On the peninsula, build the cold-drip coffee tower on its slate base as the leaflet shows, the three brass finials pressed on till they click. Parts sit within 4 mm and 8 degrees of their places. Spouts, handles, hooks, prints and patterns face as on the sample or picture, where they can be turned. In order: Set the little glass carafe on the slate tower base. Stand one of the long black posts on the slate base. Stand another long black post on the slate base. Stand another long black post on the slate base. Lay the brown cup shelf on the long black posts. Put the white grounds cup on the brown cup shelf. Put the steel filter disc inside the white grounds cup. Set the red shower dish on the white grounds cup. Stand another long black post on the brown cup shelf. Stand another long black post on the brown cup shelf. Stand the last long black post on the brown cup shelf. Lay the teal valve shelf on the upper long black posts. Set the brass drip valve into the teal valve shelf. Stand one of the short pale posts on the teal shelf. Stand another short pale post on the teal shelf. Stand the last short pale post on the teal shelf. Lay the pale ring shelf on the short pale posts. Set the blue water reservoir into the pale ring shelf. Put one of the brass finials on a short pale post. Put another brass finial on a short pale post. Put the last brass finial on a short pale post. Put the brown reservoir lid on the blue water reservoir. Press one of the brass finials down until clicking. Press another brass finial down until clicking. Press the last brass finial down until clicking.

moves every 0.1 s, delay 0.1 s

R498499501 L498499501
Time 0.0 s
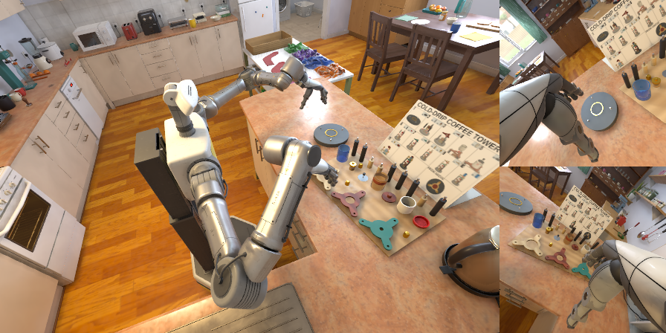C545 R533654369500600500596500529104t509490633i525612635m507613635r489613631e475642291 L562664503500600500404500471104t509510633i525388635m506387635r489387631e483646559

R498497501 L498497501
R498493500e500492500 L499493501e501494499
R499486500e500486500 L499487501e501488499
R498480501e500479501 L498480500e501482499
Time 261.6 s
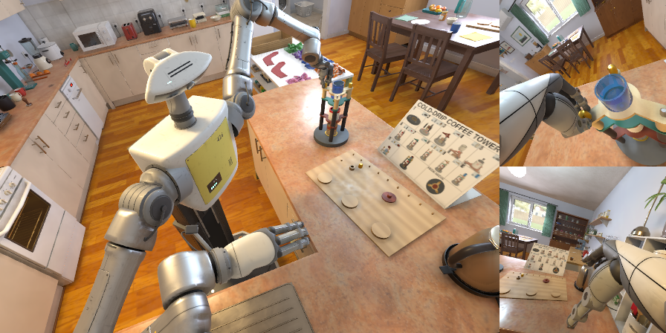C545 R501631311545577545585448504104t509490633i525612635m507613635r489613631e392646246 L583655533503600503426504433011t516463634i526436635m506436635r489454560e492555511

Lt498497499r500501502
Lt498496499r500501503
Lt498492497i499504499m500504498r500500502
Lt498489497i499505499m500505498r500499500
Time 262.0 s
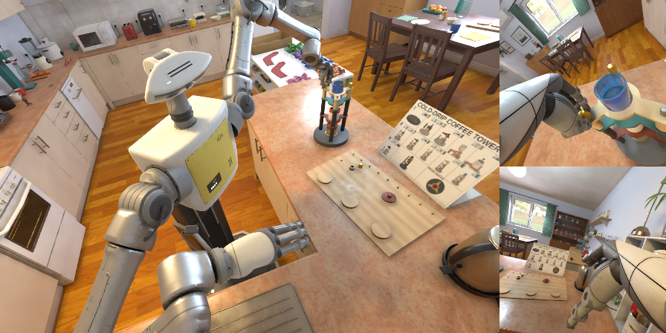C545 R501631311545577545585448504104t509490633i525612635m507613635r489613631e392646246 L583655533503600503426504433012t516464634i526435635m507436635r489455562e492555511

Lt499495498i499502499m500503499r500500499
L498499500t500501500i500499500m500500501
L498498500m500499500
Lt500501500i500499500m500499500
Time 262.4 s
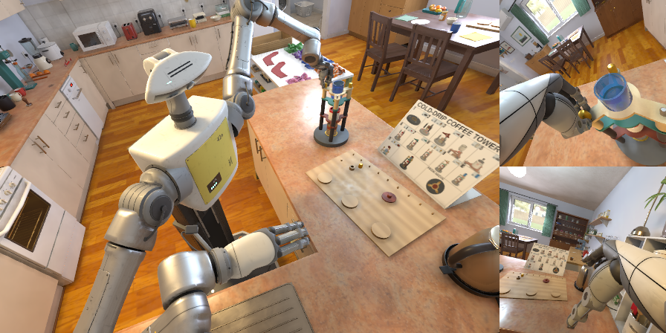C545 R501631311545577546585448504104t509490633i525612635m507613635r489613631e392646246 L583655533503600503426504433013t516464634i526435635m507436635r489454562e492555511

Lt500501500i500499500m500499499
Lt500502500i500498500m500498500
L499498500t499505500i500494500m500494500r500500501
L499497500t499508500i500491500m500490500r500501505
L499494500t498511500i500489500m500488500r500501506
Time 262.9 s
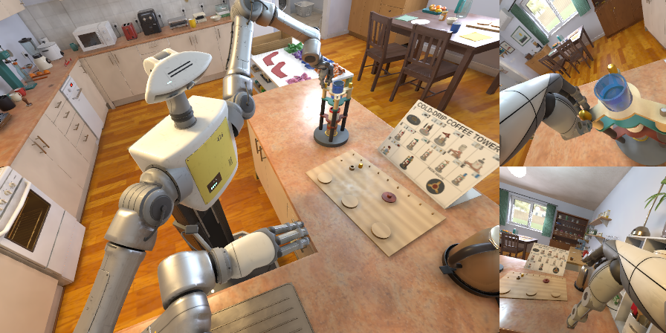C545 R501631311545577545585448504104t509490633i525612635m507613635r489613631e392646246 L583655533503600503426504433021t516468634i526430635m507431635r489455562e492555511

L498489500t498511500i500489500m500489500r500501506
L499481498r500501505
L500473495
L503469487500501500500
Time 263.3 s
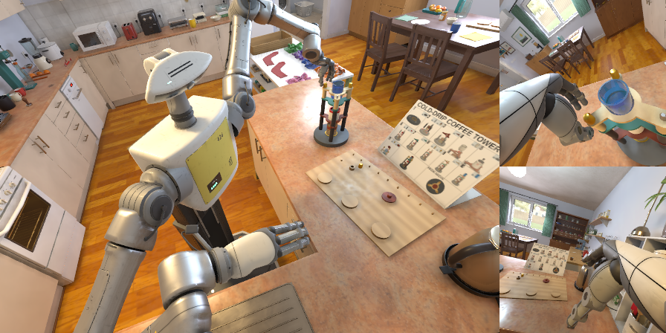C545 R501631311545577545585448504104t509490633i525612635m507613635r489613631e392646246 L583649533503600503426504433045t514480634i526418635m507419635r489456570e490554510

L508469477500504500500r500500501
L513475466500506501500
L516484458500508501500
L517494455499508501500
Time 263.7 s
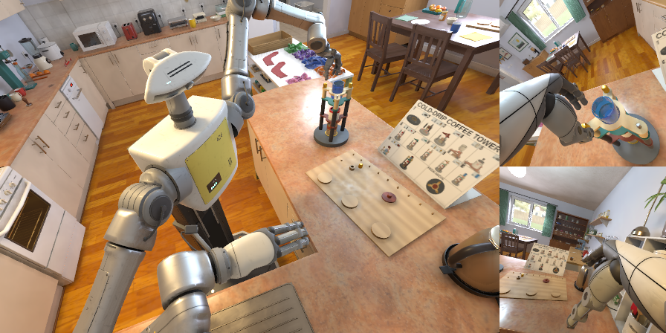C545 R501631311545577545585448504104t509490633i525612635m507613635r489613631e393646246 L588638521502600503422504437047t514480634i526418635m507418635r489456571e487552509

L516500457499508500500
L514509463499508500500
L511521469499507500500
L510532472499506500500
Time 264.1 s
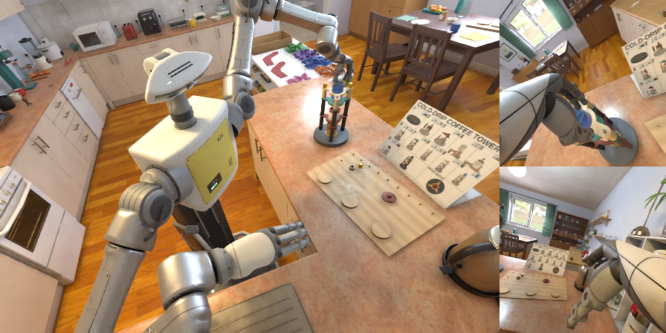C545 R501631311545577545585448504104t509490633i525612635m507613635r489613631e393646246 L595640504502600502415503447047t514480634i526418635m507418635r489456571e494553509

L511540472499505500500
L511543471499505500500
L511544471500506500500
L511544471500506500500
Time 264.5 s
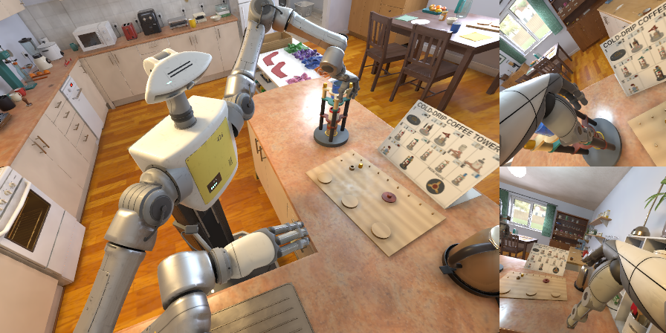C545 R501631311545577545585448504104t509490633i525612635m507613635r489613631e392646246 L599657492501600501411502454047t514480634i526418635m507418635r489456571e506562512

L511544471500506500500
L510543471499506500500
L510543471499506499500
L510543471500505499500
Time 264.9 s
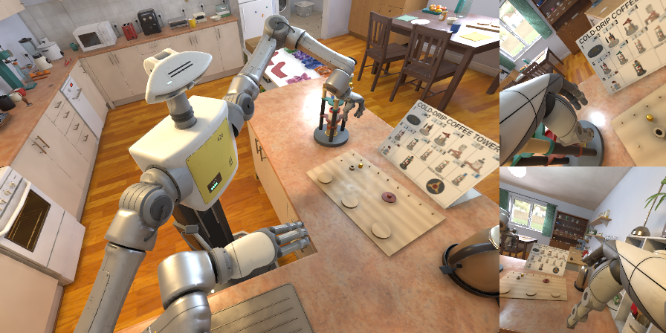C545 R501631311545577545585448504104t509490633i525612635m507613635r489613631e392646246 L605676480500600501408501462047t514480634i526418635m507418635r489456571e519580516

L511543471500505500500
L511544470500506500500e526552495
L510544471500506500500e523550492
L510543472500505500500e522549489
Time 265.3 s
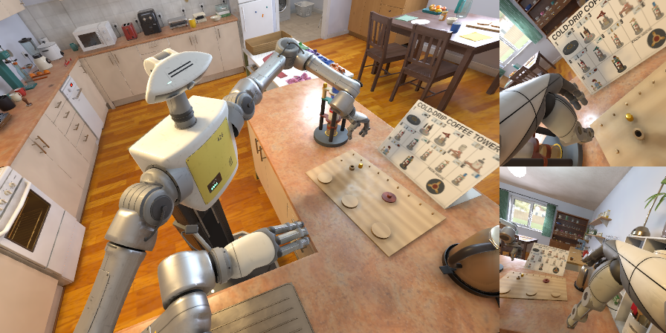C545 R501631311545577545585448504104t509490633i525612635m507613635r489613631e392646246 L610696467500600501405500470047t514480634i526418635m507418635r489456571e530603517

L509544473500505500500
L509540475500505499500
L507535479499504499500
L505527485
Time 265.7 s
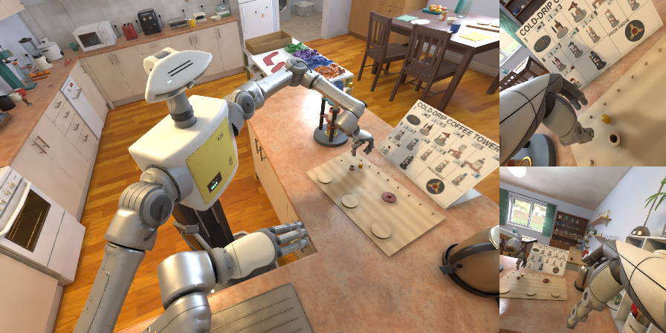C545 R501631311545577545585448504104t509490633i525612635m507613635r489613631e392646247 L614714456500600500403500476047t514480634i526418635m507418635r489456571e538623512

L502519490
L501510495
hold
L499499500
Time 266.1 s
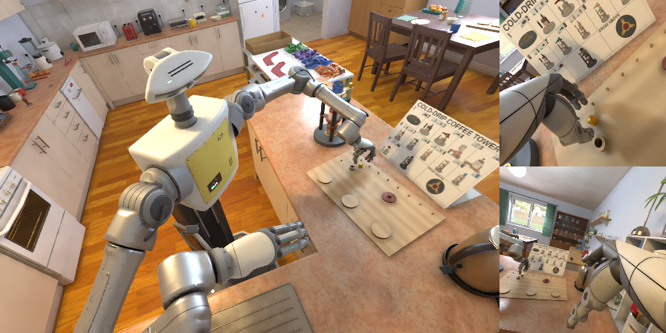C545 R501631311545577545585448504104t509490633i525612635m507613635r489613631e392646247 L616721452500600500403500477047t514480634i526418635m507418635r489456571e541631508

hold
hold
L498506500t500497500i500503500m500503500
L498512500t501494500i500506500m500506500
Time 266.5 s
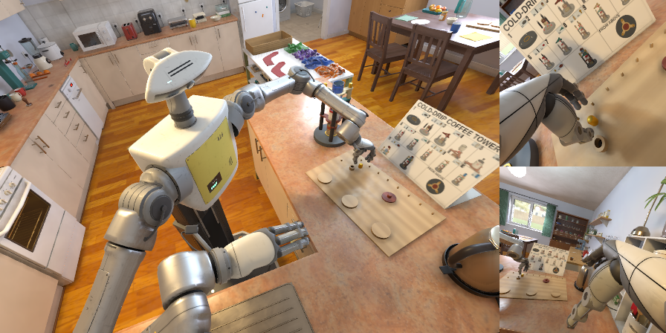C545 R501631311545577546585448504104t509490633i525612635m507613635r489613631e392646247 L616721452500600500403500477047t514480634i526418635m507418635r489456571e541631508

L498515500t501491500i500510500m500509500
L498513499t502490500i500511500m500511500
L498510500t501491500i500511500m500511500
L498507500t501492500i500504500m500504500
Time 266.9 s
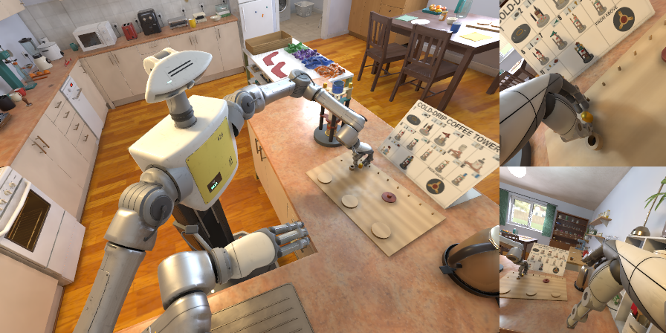C545 R501631311545577545585448504104t509490633i525612635m507613635r489613631e392646247 L615727452500600500403500477025t515470634i526429635m507429635r489456571e541635507

Lt500498500i500504500m500504500
Lt500498500i500503500
Lt500501500i499501500m500501500
Lt500493499i499503499m500503499r500500499
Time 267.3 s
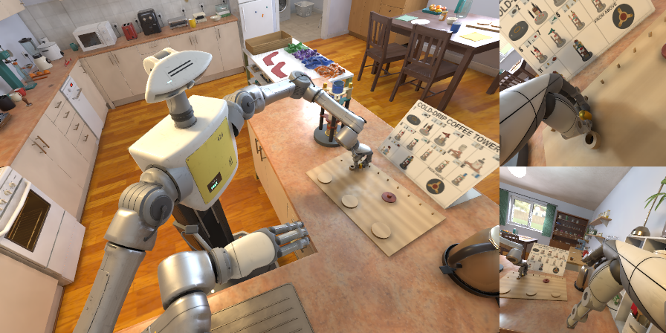C545 R501631311545577545585448504104t509490633i525612635m507613635r489613631e392646247 L615729452500600500403500477015t516466634i526434635m507434635r489456571e541636506

Lt500499500i500501500m500501500r500500501
Lt500498499m500502499r500501500
Lt500491497i499506498m500505498r500500498
Lt501482494i498509497m500509496r500500497
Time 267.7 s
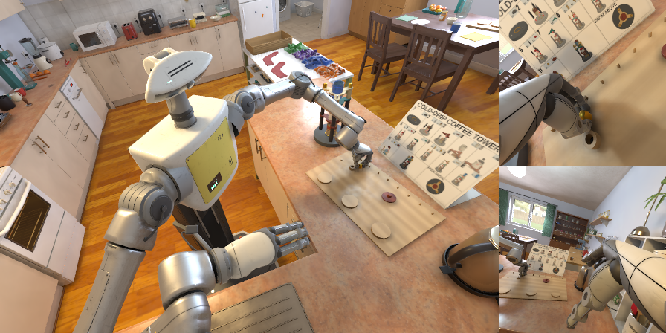C545 R501631311545577546585448504104t509490633i525612635m507613635r489613631e392646247 L615729452500600500403500477014t516465634i526435635m507435635r489457571e541636506

L499498500t501482494i498509497r500500497
L499492501t501482494i498509497m499508497r500500497
L499485502t501483494i498510497r500500497
L497475505t501483494m499509496r500500497
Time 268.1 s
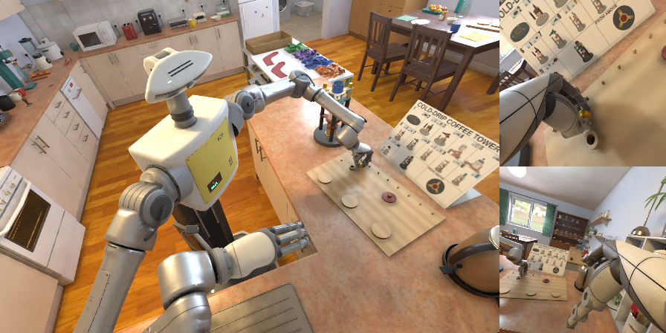C545 R501631311545577546585448504104t509490633i525612635m507613635r489613631e392646247 L615727452500600500403500477010t517462633i525436635m506436635r489457567e541636507

L494466510t501483494r500499497
L490457517500501500500t501483494r500499497
L487453523t501483494m500508497r500499497
L486451526500501500500t501484494m500507497r500499497
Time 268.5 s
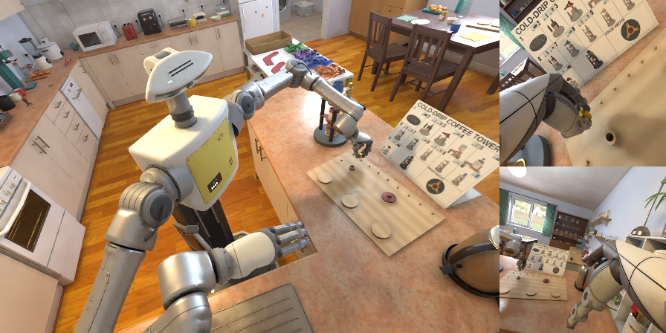C545 R501631311545577546585448504104t509490633i525612635m507613635r489613631e392646247 L613712457501600500402501478010t517462633i525436635m506437634r489456563e538624511

L485451527500501501500t500484495
L485451527500501501500t500485495i499509497r500499499
L486451528t500486495r500498499
L485450529500501500500t500487495i499508497m500506497
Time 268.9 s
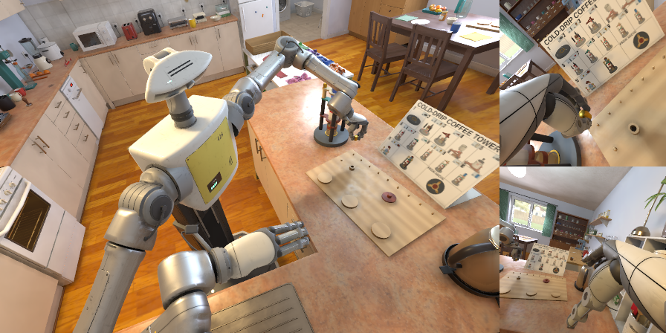C545 R501631311545577546585448504104t509490633i525612635m507613635r489613631e392646247 L607692469501600500402501479010t516462633i526436635m506437635r489455561e529602517

L485451529500502500500t500489496i498507497m500505498
L484451529t499489496
L484451530499501501500t500485495i498508497m500506497
L484452530499501501500t500483494i498509497m500507497e465452486
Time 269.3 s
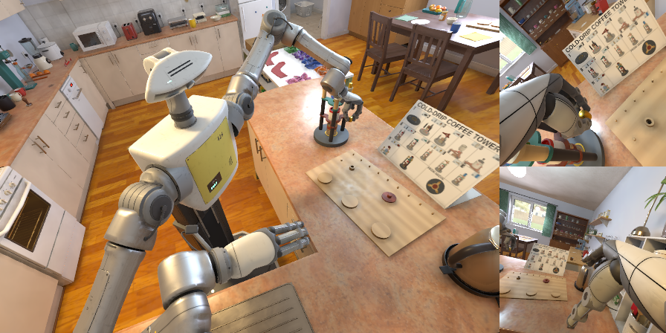C545 R501631311545577546585448504104t509490633i525612635m507613635r489613631e392646247 L601672481501600500402501481010t516463633i525436635m506437634r489453560e516576516

L485452530t500482494i498510497
L486455530500501500500t500482494
L487460529t500483494
L487472527500501500500t500483494m500508497
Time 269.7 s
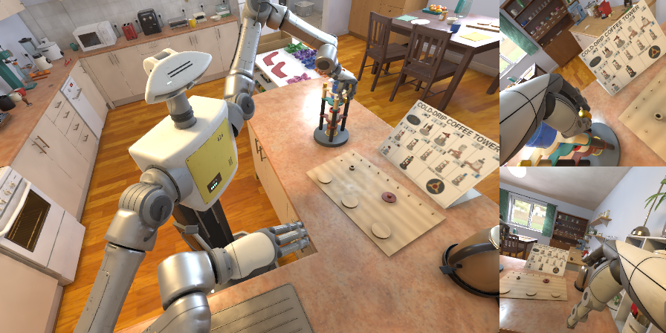C545 R501631311545577546585448504104t509490633i525612635m507613635r489613631e392646246 L595653493501600500402500483010t517462633i525436635m506437635r489453560e501558510

L487485524t499485495m500507497
L490497520t499485495
L493504514t499486495i499509496m500506497
L496504507t499487496i499509497
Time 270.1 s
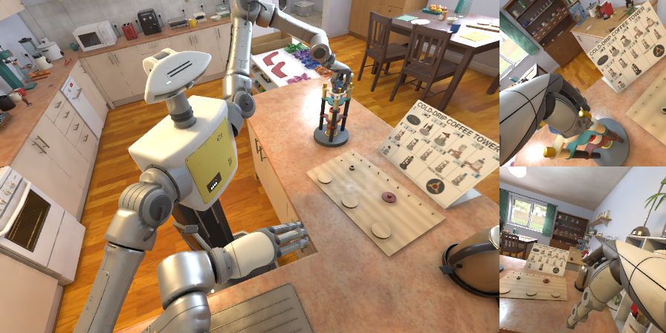C545 R501631311545577546585448504104t509490633i525612635m507613635r489613631e392646246 L591648502501600500401500483010t516462633i525436635m506437635r489453560e491557513

L497501502t499488496i499508497m500505498
L498499500t499486495i498509497m500506497
Lt499485495
Lt499486495i498508497
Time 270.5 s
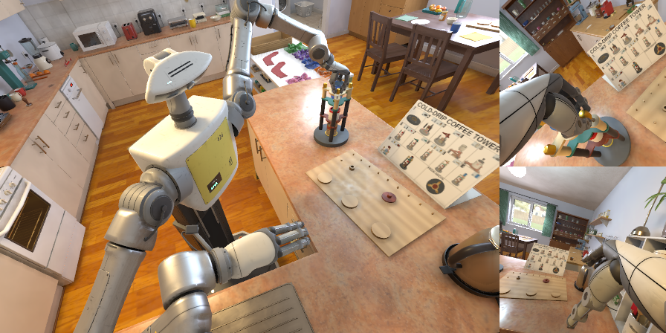C545 R501631311545577546585448504104t509490633i525612635m507613635r489613631e393646246 L590649503500600500401500483010t516463633i526436635m506437634r489453560e490557513

L498501500499500498500t499485495i498509497
L498503500498500497500t499484495e496506506
L498505500t499483494i498510496m500507497e498508507
L499506500500501499500t499484494e501507505
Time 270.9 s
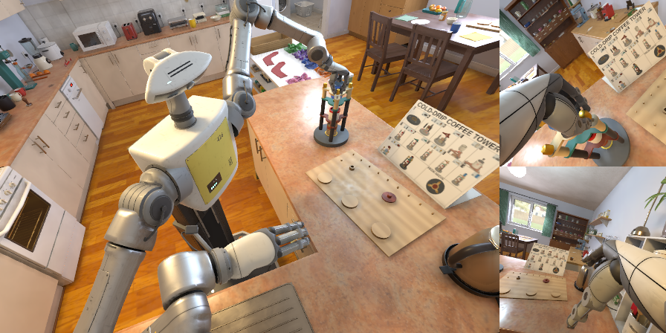C545 R501631311545577546585448504104t509490633i525612635m507613635r489613631e392646246 L590650503503600498401503483010t516462633i526436635m506437634r489453560e489558514

L499506500t499485495i498510497
L499505500t498485495i498509497m500506498
L499505500t499484494i498510496m500507497
L498506500t498485495i498510497
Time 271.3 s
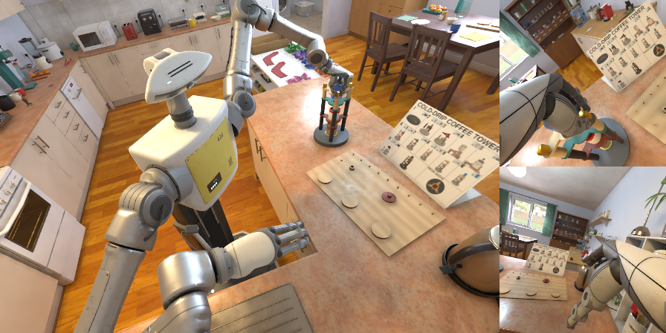C545 R501631311545577546585448504104t509490633i525612635m507613635r489613631e392646246 L591653503503600498401503484010t516463633i525436635m506437635r489453560e490560515

L498505500t498487496i499509497m500506498
L498503500t498487496m500505498
Lt498488496i498508497
Lt497490497i498506498m500504498
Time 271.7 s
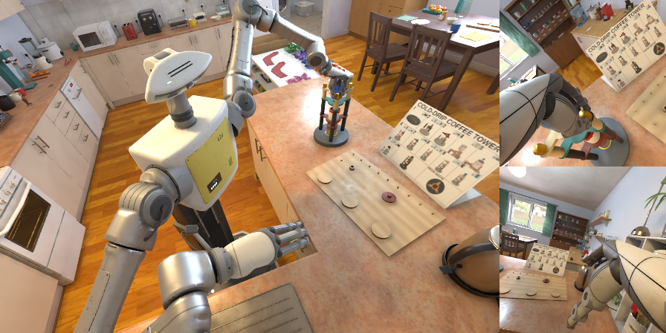C545 R501631311545577545585448504104t509490633i525612635m507613635r489613631e392646246 L590655503503600498401503484010t516463633i526437635m506437635r489453560e491561515

Lt497492498i498505498m500503499
Lt497493498m500502499
Lt498494498i499504498
Lt499498500i500501500m500501500
Lt500500499i500500501m500499500
L499498500t500501500i500499500
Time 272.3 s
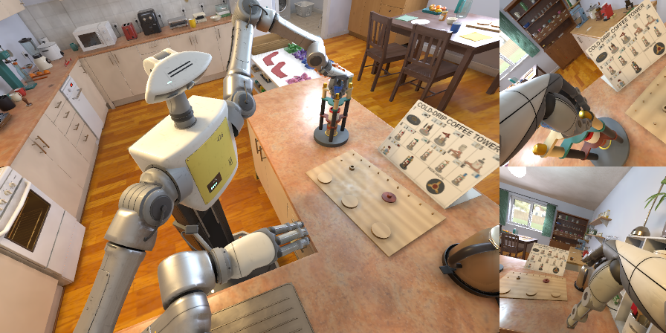C545 R501631311545577545585448504104t509490633i525612635m507613635r489613631e392646246 L590655503503600498401503484012t516464634i525436635m506437635r489453560e491561515

hold
Lt500501500i500499499m500499500
Lt500503500i500497500m500497500
L498498500t499507500i500492500m500491500r500501503
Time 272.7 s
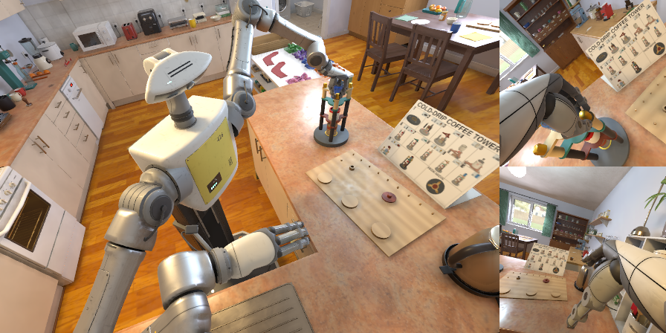C545 R501631311545577545585448504104t509490633i525612635m507613635r489613631e392646246 L591655503503600498401503484015t516465634i526434635m506435635r489453560e491561515

L498496500t498510500i500490500m500489500r500503506
L498491500t498511500i500489500m500488500r500503507
L499485499i500492500m500492500r500502507
L500481496r500501505
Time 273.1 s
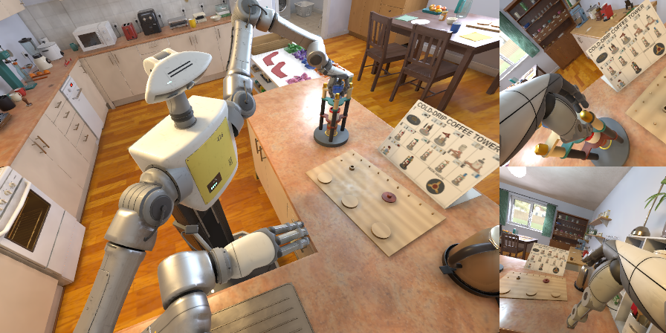C545 R501631311545577545585448504104t509490633i525612635m507613635r489613631e392646246 L590653503503600498401503484035t514475634i526424635m506424635r489456566e490560515

L502481491
L506491481r500500502
L510504471
L514517463
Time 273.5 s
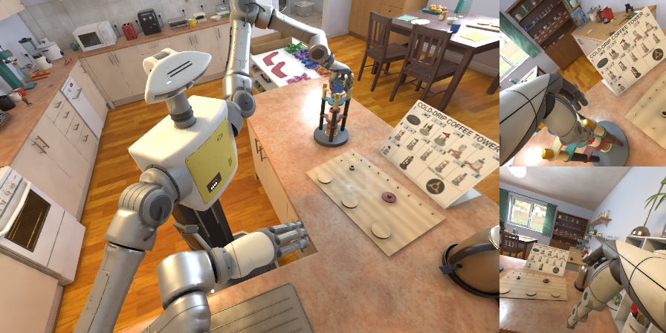C545 R501631311545577545585448504104t509490633i525612635m507613635r489613631e392646246 L592647499503600498401503484043t514479634i526419635m506420635r489457571e490559514

L516524457
L516528455500501500500
L515529455500501500500
L515530456
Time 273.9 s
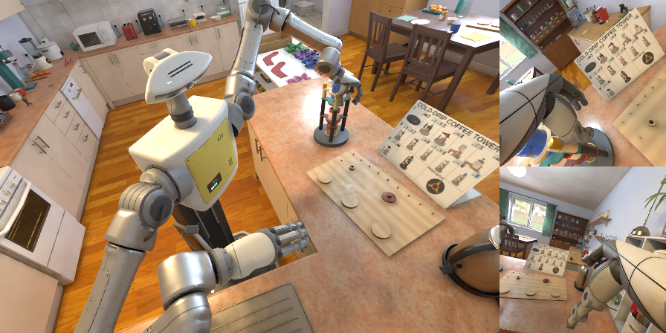C545 R501631311545577545585448504104t509490633i525612635m507613635r489613631e392646246 L599657482503600499401502485044t514479634i526419635m506420635r489457571e505563513

L515530456500500500500
L516531455
L516531455500501500500
L516531455e541566491
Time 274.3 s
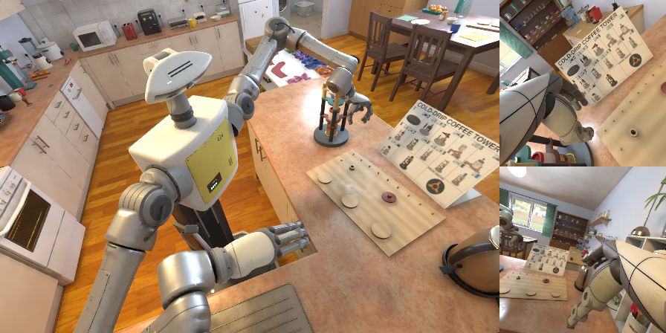C545 R501631311545577545585448504104t509490633i525612635m507613635r489613631e392646246 L606670463502600498401502485044t514479634i526419635m506419635r489457571e522586517

L516532455501501500500
L516531454
L515531454
L515532455
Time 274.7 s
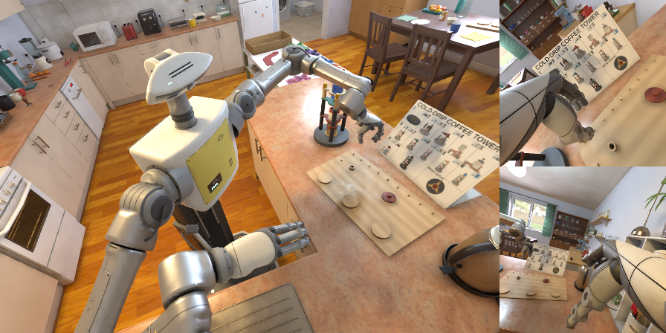C545 R501631311545577545585448504104t509490633i525612635m507613635r489613631e393646246 L613684444501600499401501486044t514479634i526419635m506419635r489457571e539612511

L515532455500501500500
L515532455
L515533456501501500500
L515534457
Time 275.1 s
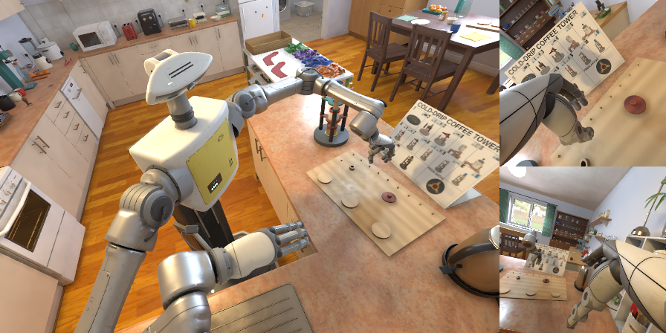C545 R501631311545577545585448504104t509490633i525612635m507613635r489613631e392646246 L620698424500600499401500486044t514479634i526419635m506419635r489457571e551631496

L514533459
L512530464500501499500
L510526471
L507520481
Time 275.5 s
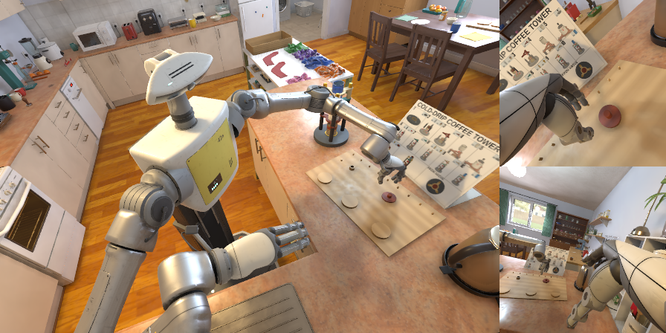C545 R501631311545577545585448504104t509490633i525612635m507613635r489613631e392646246 L627712406500600500401500487044t514479634i526419635m506419635r489457571e559644479

L504514489
hold
L500502500
hold
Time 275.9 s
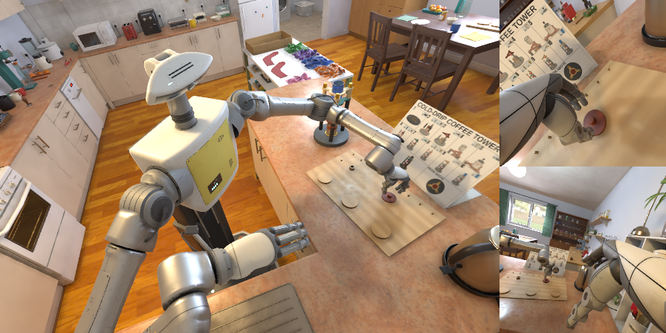C545 R501631311545577546585448504104t509490633i525612635m507613635r489613631e392646246 L629718400500600500401500487044t514479634i526419635m506419635r489457571e560648472

hold
hold
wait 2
L499498502
hold
